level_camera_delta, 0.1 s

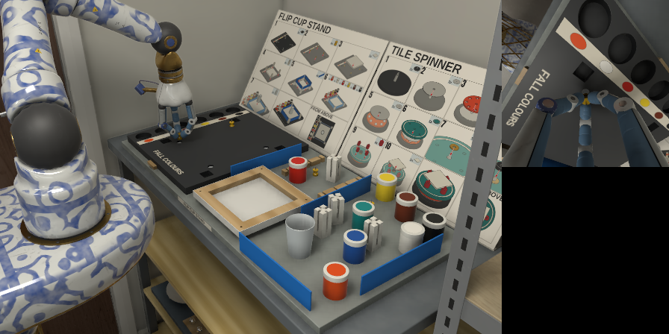R -203 579 1220, 1 100 6, 71 -6 70, 8, tips 0 -11 146, 11 6 146, -10 6 146. Base. Camera 644, -1 49 87, 100 3 0

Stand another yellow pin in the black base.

R500502501499500501492t500508496i489494494m511494494 B500500500
